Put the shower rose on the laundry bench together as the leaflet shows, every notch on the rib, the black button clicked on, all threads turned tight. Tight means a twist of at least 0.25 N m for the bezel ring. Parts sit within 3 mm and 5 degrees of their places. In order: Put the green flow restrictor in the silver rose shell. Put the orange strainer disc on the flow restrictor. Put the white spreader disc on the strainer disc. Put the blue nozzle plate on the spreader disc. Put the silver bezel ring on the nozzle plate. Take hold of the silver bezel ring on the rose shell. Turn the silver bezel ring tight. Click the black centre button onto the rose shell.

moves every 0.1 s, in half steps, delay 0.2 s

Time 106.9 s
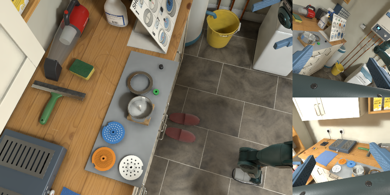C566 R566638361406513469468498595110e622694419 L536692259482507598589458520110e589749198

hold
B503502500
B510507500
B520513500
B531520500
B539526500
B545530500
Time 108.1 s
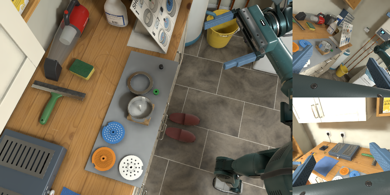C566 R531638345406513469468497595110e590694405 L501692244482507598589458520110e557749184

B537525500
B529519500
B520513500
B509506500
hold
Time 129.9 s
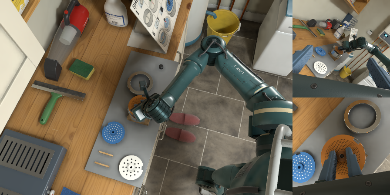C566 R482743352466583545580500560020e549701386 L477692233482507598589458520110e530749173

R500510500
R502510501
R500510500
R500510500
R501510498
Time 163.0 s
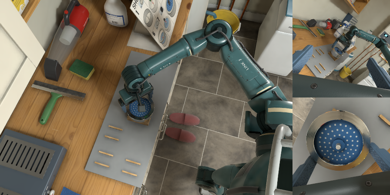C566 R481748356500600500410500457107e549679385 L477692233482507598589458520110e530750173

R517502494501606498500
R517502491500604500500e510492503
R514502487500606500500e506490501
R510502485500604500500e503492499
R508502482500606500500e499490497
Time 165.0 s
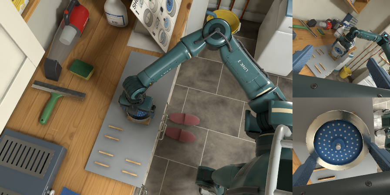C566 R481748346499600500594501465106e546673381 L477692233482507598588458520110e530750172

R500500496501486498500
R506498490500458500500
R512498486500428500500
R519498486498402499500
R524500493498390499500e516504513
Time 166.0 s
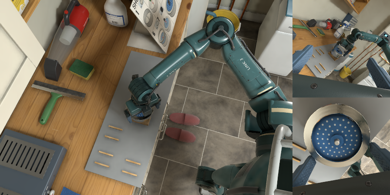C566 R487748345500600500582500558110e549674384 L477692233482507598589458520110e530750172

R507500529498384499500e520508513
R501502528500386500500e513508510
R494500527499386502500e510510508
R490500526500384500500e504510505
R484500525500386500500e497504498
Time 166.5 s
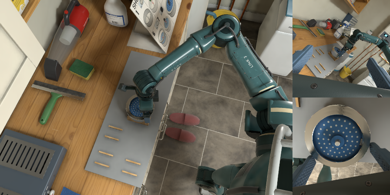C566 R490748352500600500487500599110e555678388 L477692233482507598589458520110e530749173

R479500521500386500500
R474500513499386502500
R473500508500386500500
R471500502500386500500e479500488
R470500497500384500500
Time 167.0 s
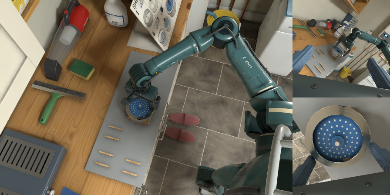C566 R485748358500600500406500535110e554680388 L477692233482507598589458520110e530750172

R473500492500384500500
R476500485498384499500
R482500479497386501500
R491500475499386502500e487498490
R501500478499402502500
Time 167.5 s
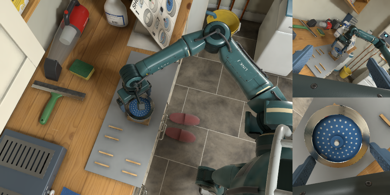C566 R478748356500600500426500433110e547681384 L477692233482507598588458520110e530750172

R507500483500428500500
R505500491500458500500
R502500497
hold
R500500500500500500500
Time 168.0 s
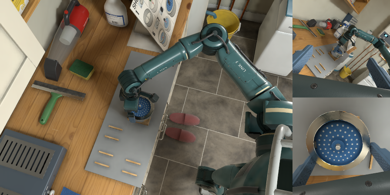C566 R478748351500600500494500400110e545682383 L477692233482507598589458520110e530750172

hold
R500500500500500500494
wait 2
R500500500500500500495
hold
R501502503500516500500
R501502507500540500500
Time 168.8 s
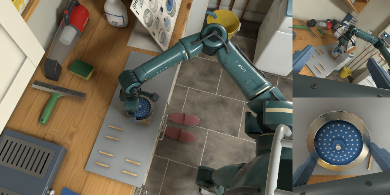C566 R478748351500600500496500400107e545682383 L477692233482507598589458520110e530750172

R503502511500566500500
R506504515501590498500
R510504515501602498500e510492506
R514502512503604499500e514492508
R516502509503604499500e516494509
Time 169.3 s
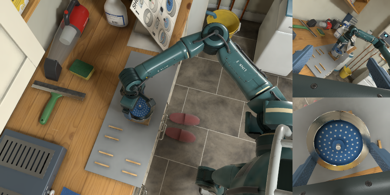C566 R478748354500600500450500413107e547682384 L477692233482507598589458520110e530750172

R517502507501606498500e514494508
R519502503501606498500e514496508
R519502499501606498500e512496507
R517502494501606498500e511490504
R517502491500606500500
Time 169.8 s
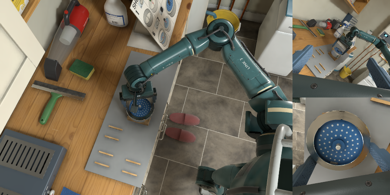C566 R483749356500600500400500494107e551680386 L477692233482507598589458520110e530749173

R514502487500606500500
R510502485500606500500
R507502483500604500500
R503502481500606500500e496490495
R499502481500606500500e492488493
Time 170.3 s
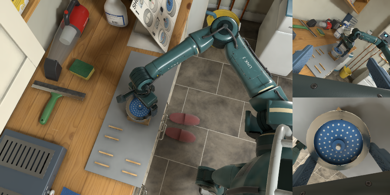C566 R487749354500600500442500581107e553679387 L477692233482507598589458520110e530750172

R496502482500604500500e490490492
R494502483500606500500e487492490
R490502485500606500500e487492490
R486502488502606501500e483488486
R483502489503608499500
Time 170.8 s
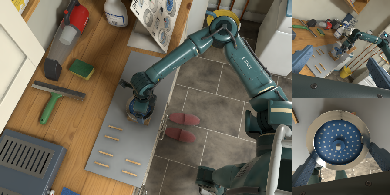C566 R488749349500600500536500593107e552676386 L477692233482507598589458520110e530749172

R482502492501606498500
R481502497501606498500
R481502501503606499500
R482502504501604498500e482486483
R484502505501590498500e485486485
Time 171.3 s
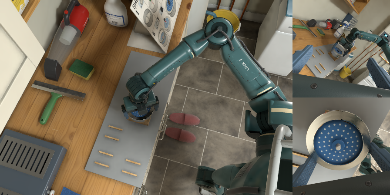C566 R484749346500600499598501518107e547674382 L477692233482507598589458520110e530750172

R490502506501568498510
R494502506501540498500
hold
R500500496500486500500
R504498489500460500500
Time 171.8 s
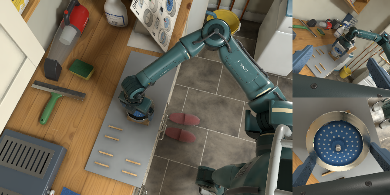C566 R480749347500600500586501449110e545672380 L477692233482507598589458520110e530750172

R512498486498428499500
R519500486498400499500
R524500493499388502500
R528500504499386502500e521504516
R525500512500386500500
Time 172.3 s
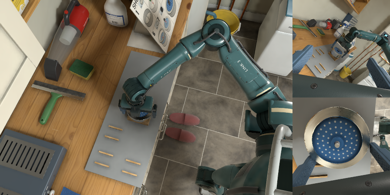C566 R483749344500600500600500496110e545673381 L477692233482507598589458520110e530750172

R523498517500386500500
R518500521500384500500
R515500527500384500500
R508500527498386499500e518508512
R501500528498384499500e512502507
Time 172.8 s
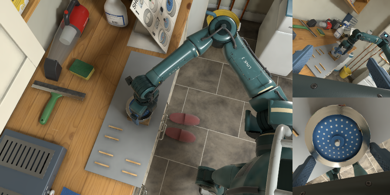C566 R489749348500600500550500587110e552676386 L477692233482507598589458520110e530749173

R493500528499384502500
R490500526499386502500
R485500524500386500500
R479500521500384500500
R473500515500386500500e488500493
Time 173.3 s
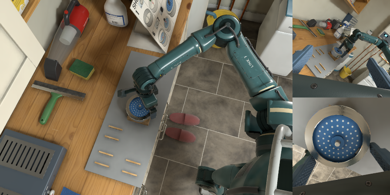C566 R489749355500600500447500585110e555679388 L477692233482507598589458520110e530750173

R472502510500386500500e481500489
R471500502499386502500e481502489
R472500496500384500500
R474498490500384500500
R476500485500386500500
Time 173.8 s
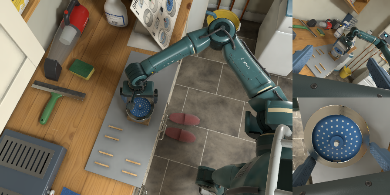C566 R482749359500600500400500493110e551680386 L477692233482507598588458520110e530750172

R482500479499386502500
R491502475499386502500e487498490
R499500477500402500500e492496493
R505498482500426500500
R505500491500458500500
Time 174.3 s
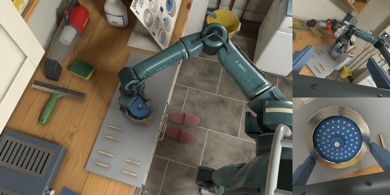C566 R477749354500600500460500408110e546682383 L477692233482507598589458520110e530750172

R504500497500484500500
hold
R500500500
R499500502500502500494
hold
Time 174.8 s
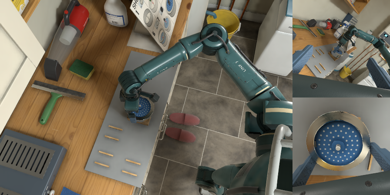C566 R478749351500600500496500400110e545682383 L477692233482507598589458520110e530750172

R500500500500500500494
R501502503500516500500
R502504505500538500500
R503504511500566500500
R507504513500590500500
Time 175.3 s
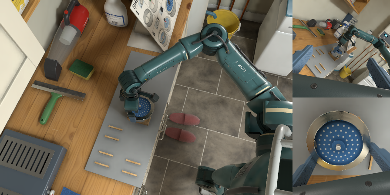C566 R478749352500600500491500400107e546682383 L477692233482507598589458520110e530750172

R511504513500604500500e512492507
R514504512500606500500e512490507
R516504509498606499500e516494509
R518504505498606499500
R518504501501604498500
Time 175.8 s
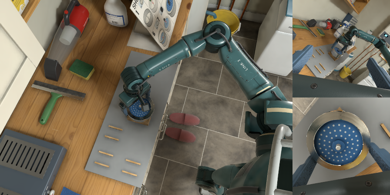C566 R480749355499600500421500439107e548681385 L477692233482507598589458520110e530750172

R519504499501606498500
R519504495500608500500
R517504491500606500500e509494505
R514504487500606500500e504488500
R510504485500606500500
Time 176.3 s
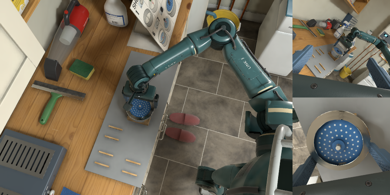C566 R485749356500600500406500534107e552680387 L477692233482507598589458520110e530750172

R507504483500606500500
R505504482500606500500
R501504482500606500500e492490493
R496504482500606500500e489488491
R494504483500606500500e485490490
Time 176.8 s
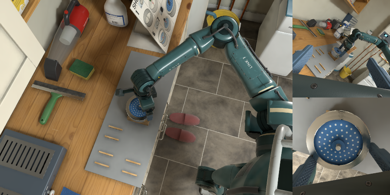C566 R488749352500600500478500597107e553678387 L477692233482507598589458520110e530750172

R491504483501608498500
R487504486501606498500
R485504490503606499500
R483504493503606499500e483490486
R481504497501606498500e482486483
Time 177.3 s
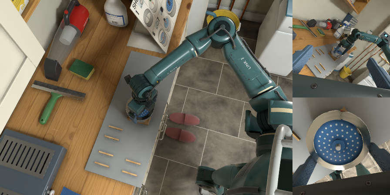C566 R487749347500600499570501571106e550676385 L477692233482507598589458520110e530749173

R481504501501606498500
R482504504501606498500
R484504505502592497500
R490504506502568497510
R495504504501540498500
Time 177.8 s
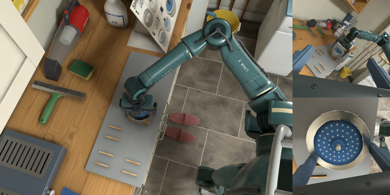C566 R482749346499600500598501480106e546673381 L477692233482507598588458520110e530750172

hold
R501500498498488499500
R504498493498462499500
R511498488500432500500
R518498485499408502500e506502506
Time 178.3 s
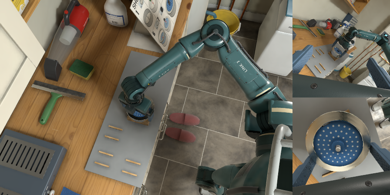C566 R480750347500600500588500452110e544673380 L477692233482507598589458520110e530750172

R524500490499396502500e513500510
R525500500500392500500
R525500509500394500500
R522500514500394500500
R520500518500392500500
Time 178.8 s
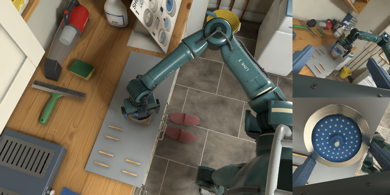C566 R485749344500600500594500533110e547674382 L477692233482507598589458520110e530750172

R515500522498392499500e522506514
R509500525498392499500e520506513
R503500527499392502500e517508511
R499502527500394500500e511508509
R494500527500394500500e506510506
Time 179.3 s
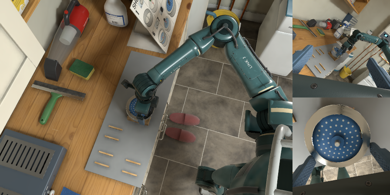C566 R490749350500600500521500598110e553677387 L477692233482507598589458520110e530749172

R489500524500392500500e503510504
R486500522500392500500e498504499
R480500519500392500500
R474500513499392502500
R473500508497392501500
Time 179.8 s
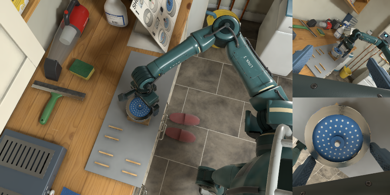C566 R488749356500600500429500570110e555679388 L477692233482507598589458520110e530750173

R473500503500392500500
R473500499500394500500e477502487
R474500493500392500500e478496486
R476500486499392502500
R479500484499392502500
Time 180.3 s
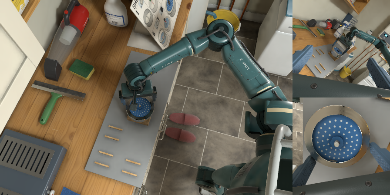C566 R481749358500600500403500476110e550681386 L477692233482507598588458520110e530749172

R488500480500392500500
R498500474500394500500
R504500477500410500500e497500498
R509500484500430500500e502498501
R507500492500460500500e503500502
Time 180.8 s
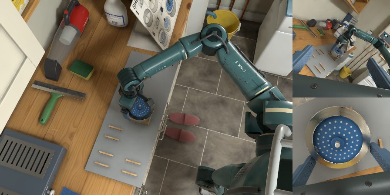C566 R477749353500600500469500405110e545682383 L477692233482507598588458520110e530750172

R504500497500486500500e503500502
hold
hold
R500502500500500500494
hold
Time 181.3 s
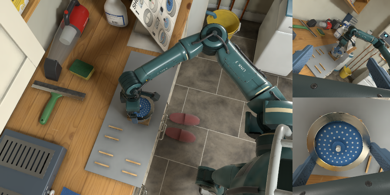C566 R478749351500600500503500400110e545682383 L477692233482507598589458520110e530749173

R500500500500500500492
hold
R502500501500502500500
R503502504500516500500
R503502506500538500500
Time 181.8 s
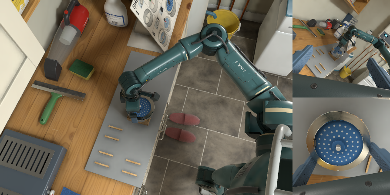C566 R478749351500600500503500400107e545682383 L477692233482507598588458520110e530749172

R506504510498566499500
R508504514499590497500
R511504513499602497500e507494504
R513504510500604500500e512492507
R517504507500606500500e514492508
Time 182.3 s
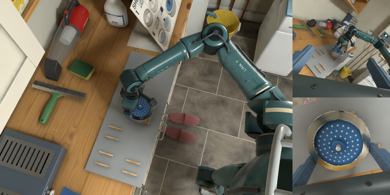C566 R478749353500600500458500409107e547682384 L477692233482507598589458520110e530749173

R517504503498606499505
R518504501498608499500
R517504498500608500500
R517502494500606500500
R515502490500606500500e508490502
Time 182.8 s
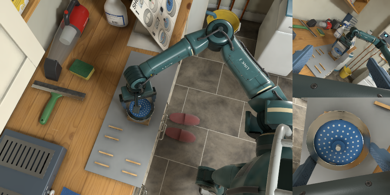C566 R482749356500600500401500485107e550680386 L477692233482507598589458520110e530749173

R511502488500606500500e504488500
R509502484500606500500e503490499
R505504482499606502500
R501504482499606502500
R499502486499592502500
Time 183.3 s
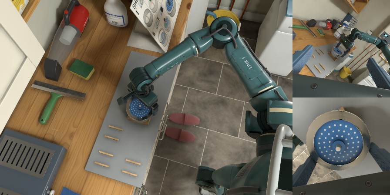C566 R487749355500600501433500575107e553678387 L477692233482507598589458520110e530750172

R497502489500568500500
R495502493500542500500
hold
hold
R494502499501510503500
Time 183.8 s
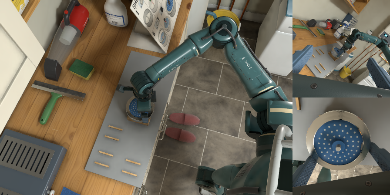C566 R488750351501600500499500600107e552678386 L477692233482507598589458520110e530750172

R494502499501518503500
R494502499499520502500e497490496
R494502499500522500500
R494502499502522501500
R494502499501520503500
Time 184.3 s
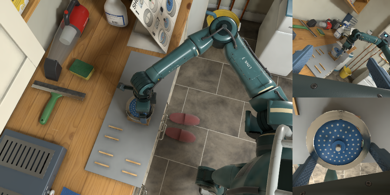C566 R488750350501600500510500599107e552677386 L477692233482507598589458520110e530750172

R494502499501520503500
R494502499502522501500
R494502499502522501500
R493502501502522501500
R493502501502520501500
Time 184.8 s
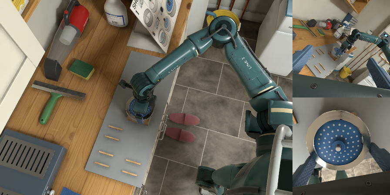C566 R488750349500600500529500596107e551676386 L477692233482507598589458520110e530750172

R493502501502520501500
R493502501502522501500
R493502501502522501500
R495502502502522501500
R495502502502524501500
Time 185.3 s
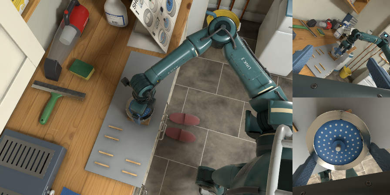C566 R488750348500600499547500588107e551676385 L477692233482507598589458520110e530750172

R493502501502522501500
R492502502502522501500
R492502502502524501500
R492502502502524501500
R499502502500500500500
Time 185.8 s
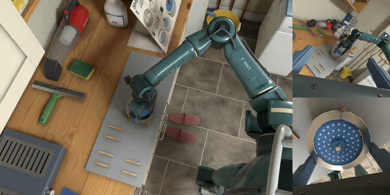C566 R487750348500600499562500578107e550676385 L477692233482507598589458520110e530750172

hold
hold
hold
hold
R497500501500500500510
hold
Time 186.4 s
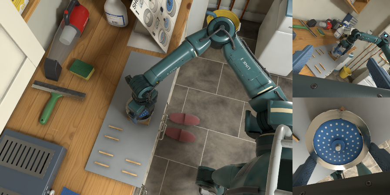C566 R487750347501600499565500576106e550676385 L477692233482507598589458520110e530750172

hold
R502488501
R503470504502500501500
R505458519506504506500
R511454538511510513500
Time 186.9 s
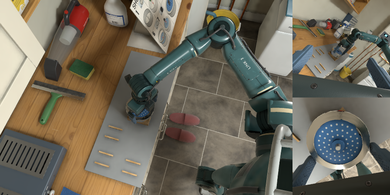C566 R487748348501600499565500576110e550676385 L477692233482507598588458520110e530750172

R520466564517518519500
R527484584524522523500
R530502594529524525500
R532518598532526525460
R532526598533526523460e562544525
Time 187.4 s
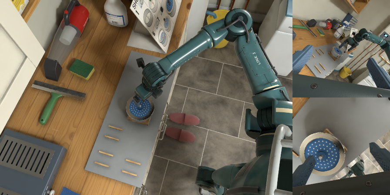C566 R492740364486598516575500566110e563674391 L477692233482507598589458520110e530750172

R533530596532526520460e559550521
R534530599535526519460
R533528596535524519460
R531524584531522515500
R525520566524518511500
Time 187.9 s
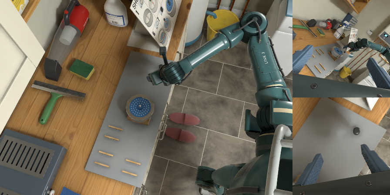C566 R501747391475583550589499546073e580685397 L477692233482507598589458520110e530750172

R514512540515510506500
R507504516508504502500
hold
hold
R495510504500500500488
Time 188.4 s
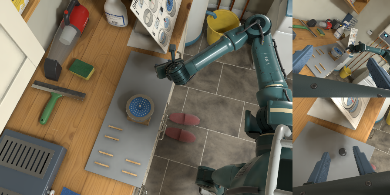C566 R506750403476572565594500535047e586690398 L477692233482507598589458520110e530750172

R493522512
R493532517
R492536518
R493534517e491512500 Le502500501
R495528513e495516502
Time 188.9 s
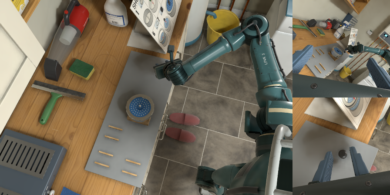C566 R505756406476572565594500535035e584690398 L477692233482507598589458520110e530750172

R498520508
R498512503
R500506500
hold
hold
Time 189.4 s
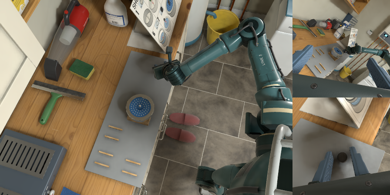C566 R504762408476572565593500535035e582692397 L477692233482507598588458520110e530750173

R500500500500500500465
hold
hold
hold
hold
